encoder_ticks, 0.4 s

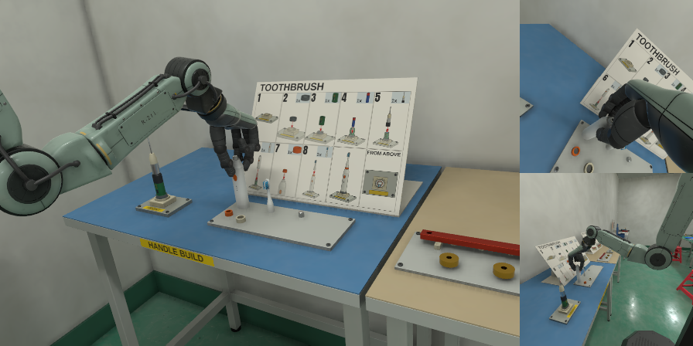R joints -2 5 106 7 -75 -12, 601 67 115, 0 0 -100, 97 25 0, 19, tips 19 35 149, 31 72 150, 8 74 150, -13 48 79. Torso joints 745. Camera 48 -705 445, 59 73 -35, 74 -66 -13
2020,2108,3252,2132,1198,1916,19,19,35,149,31,72,150,8,74,150,-13,48,79,745

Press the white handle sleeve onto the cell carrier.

2016,2115,3287,2129,1156,1925,2,23,72,134,27,51,143,7,56,142,-13,48,74,745
